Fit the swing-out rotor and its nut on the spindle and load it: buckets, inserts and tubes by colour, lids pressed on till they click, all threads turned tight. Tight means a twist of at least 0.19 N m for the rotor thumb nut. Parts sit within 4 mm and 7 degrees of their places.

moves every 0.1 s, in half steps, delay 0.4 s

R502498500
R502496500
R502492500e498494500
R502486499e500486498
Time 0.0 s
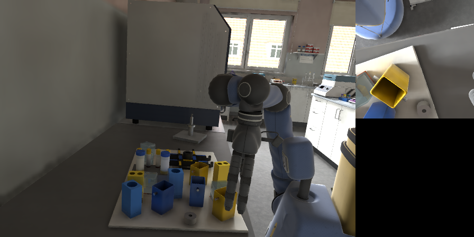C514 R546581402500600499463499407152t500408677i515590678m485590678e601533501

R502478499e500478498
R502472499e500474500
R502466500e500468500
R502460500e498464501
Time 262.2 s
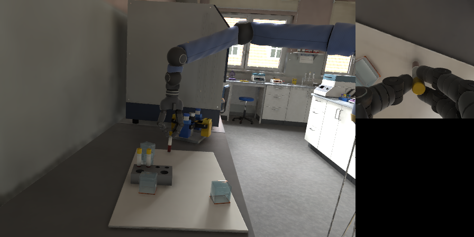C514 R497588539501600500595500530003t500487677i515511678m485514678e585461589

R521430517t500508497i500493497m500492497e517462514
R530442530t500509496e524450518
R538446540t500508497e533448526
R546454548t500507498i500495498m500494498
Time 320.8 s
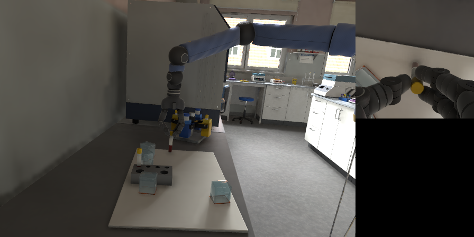C514 R498589540500600500599500513005t500485677i515509678m485515678e587462589

hold
hold
hold
R502496499i500501500
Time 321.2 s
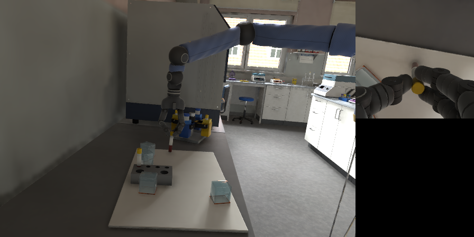C514 R498589540500600500599500513004t500486677i515509677m485515678e587462589

R502494499
hold
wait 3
R503470497
R503442497e504472501
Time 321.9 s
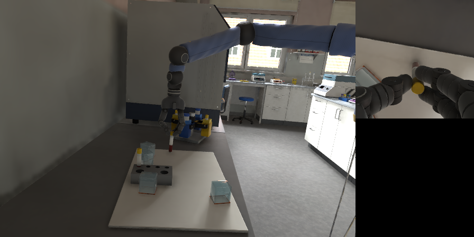C514 R498588540500600500599500513004t500486677i515510677m485516678e587462589

R502414499e504456499
R504402501
R504404509e508450500
R504416517e509440496
R504426526500502498500e514448501
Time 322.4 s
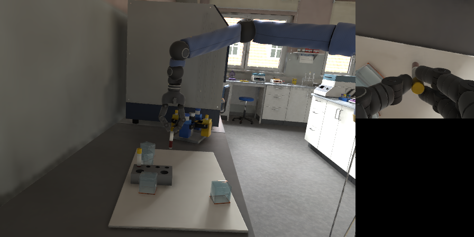C514 R498581540500600500599500513004t500486677i515510677m485516678e588459590

R506436534e515466508
R508446545500502500500
R508448553500504500500
R510454568
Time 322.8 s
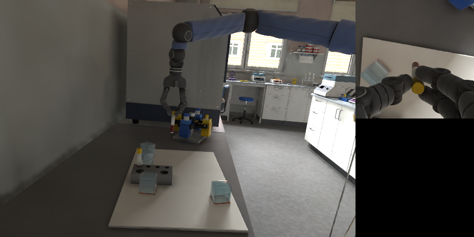C514 R499561543499600500599501513004t500486677i515510677m485516678e591446592

R512460579502504499500
R513470590502506500500
R514478596500506500500e529498532
R516486607500506500500e529502532
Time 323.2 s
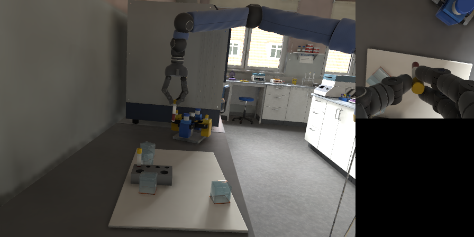C514 R500549556500600500599500510004t500486677i515510677m485516678e598439598

R516490615502506500500e527506531
R518496624502506499500e526510529
R517496625502506500500
R516496621502506500500
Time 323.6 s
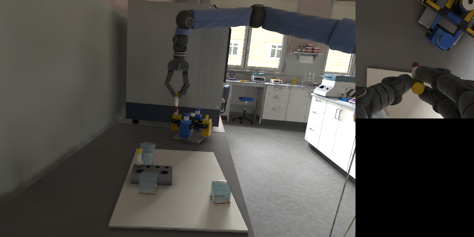C514 R502545577500600500600500506004t500486677i515510677m485516678e606437606

R516498615502506500500
R513508592502506500500
R510522570
R507532541502502500500
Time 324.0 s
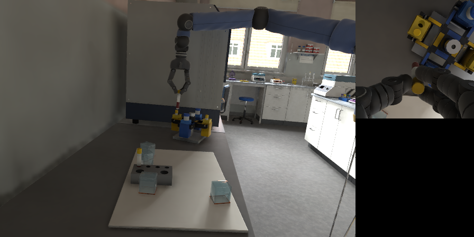C514 R505545601500600500600500502004t500486677i515510677m485516678e612439612

R506536520
R505522505e487510493
Re489506493
R503494497
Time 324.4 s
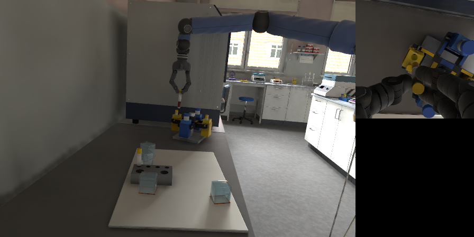C514 R507548620500600500600500498004t500486677i515510677m485516678e616442617

hold
R501498496
R497500495500502498500
R495502495
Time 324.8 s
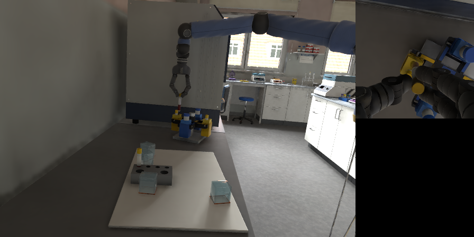C514 R508553622500600500600500498004t500486677i515510677m485516678e616444617

R494504492500500498500
R498504493499500498500
R499506496
R502506499
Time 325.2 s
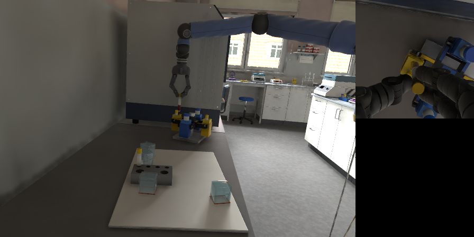C514 R507553622501600500600499497004t500486677i515510677m485516678e615444617

R502508499
R502508499
R503508497
R503506497
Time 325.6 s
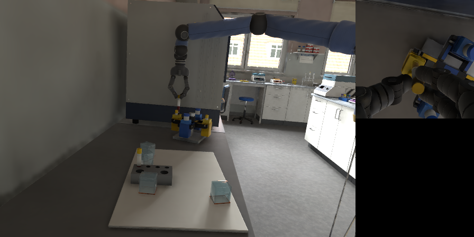C514 R506556621502600500600498497004t500486677i515510677m485516678e612445614

R503504497
hold
hold
hold
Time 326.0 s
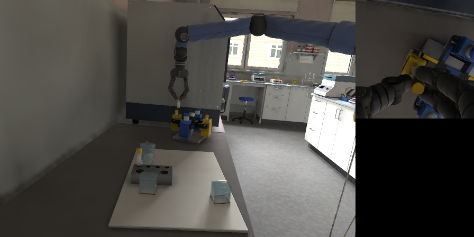C514 R506558621502600500600498497004t500486677i515510677m485516678e612447614

R506520499502500499500
R506546499
R504564499
R502568499e480536489
R503556497
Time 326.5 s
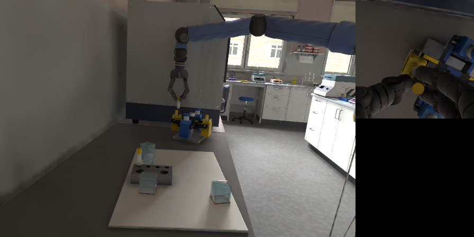C514 R506559621502600500600498497004t500486677i515510677m485516678e611448614

R503536497
R505516497
hold
hold
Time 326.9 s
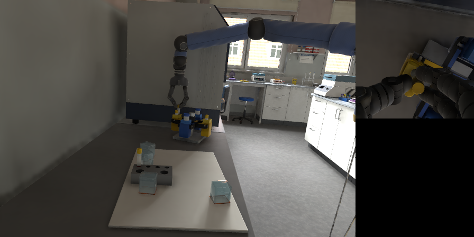C514 R506574621503600501600497497004t500486677i515510677m485516678e609454613

hold
hold
R500498498
R501500496498498500500
